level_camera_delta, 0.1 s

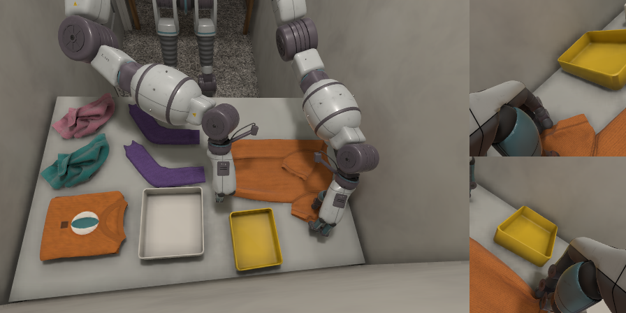R 63 780 241, -1 100 -3, 6 -3 -100, 0, tips 21 48 154, 36 59 154, 7 62 155. L 376 801 173, 0 100 0, 17 0 99, 40, tips 21 -28 154, 30 -88 155, 6 -88 154. Base. Camera 822, 12 90 42, 99 -13 0

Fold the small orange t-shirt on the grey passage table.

R500500499t504531487i493487494m500490495 L501504502500500500491t500494499i500505500m500504500 B500500500
